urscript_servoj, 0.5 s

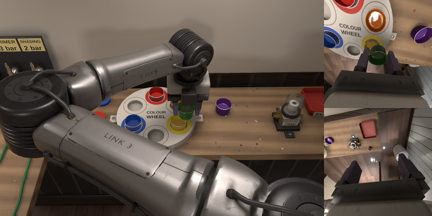R joints 111 37 -87 107 -69 100 -107, 459 -139 310, 0 0 -100, 0 -100 0, 94. L joints 94 64 -103 122 -93 81 -125, 429 306 80, 0 0 -100, -4 -100 0, 42. Torso joints 458. Base. Camera -66 379 637, 66 -2 -75, -4 -100 -1
servoj([1.9460, 0.6437, -1.5137, 1.8684, -1.1962, 1.7447, -1.8745]) # right
rq_move(0) # right
servoj([1.6481, 1.1252, -1.7995, 2.1238, -1.6278, 1.4171, -2.1781]) # left
rq_move(140) # left
set_torso([0.458])
set_base([0.000, 0.000, 0.0000])

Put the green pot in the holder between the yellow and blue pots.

servoj([1.6034, 1.3547, -1.8122, 2.1586, -1.6828, 1.3962, -2.3636]) # left
rq_move(145) # left
